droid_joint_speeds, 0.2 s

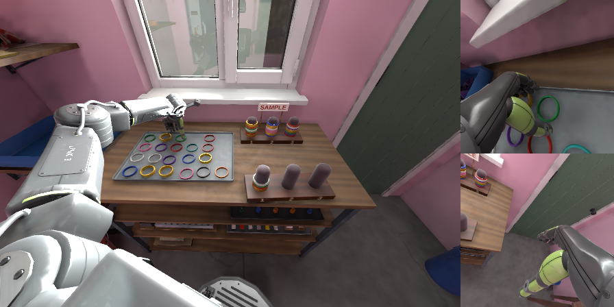R joints 116 69 -71 96 87 -98 26, 451 -384 355, 0 0 -100, 100 0 0, 96, tips 15 -12 123, 21 106 124, 4 106 125, -13 107 122, -28 104 102. L joints 97 52 -114 61 -115 65 -101, 598 530 47, -1 0 -100, -50 -87 1, 74, tips 15 -2 125, 21 -91 126, 4 -91 126, -12 -91 122, -28 -93 108. Torso joints 316. Base. Head 23 43. Camera 99 33 510, 67 28 -68, 39 -92 0

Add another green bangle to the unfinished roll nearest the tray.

[0.00, 0.00, 0.00, 0.00, 0.00, 0.00, 0.00, 0.00, 0.000, 0.000, 0.000, 0.000, 0.000, 0.000, 0.000, 0.000, 0.000, 0.000, 0.000, 0.000, 0.000, 0.000, 0.000, -0.06, -0.02, 0.00, -0.11, 0.02, -0.08, -0.05, 0.22, 0.000, 0.000, 0.000, 0.000, 0.000, 0.000, 0.000, 0.000, 0.000, 0.000, 0.000, 0.000, 0.000, 0.000, 0.000, 0.000, 0.000, 0.000, 0.00, 0.00, 0.00]
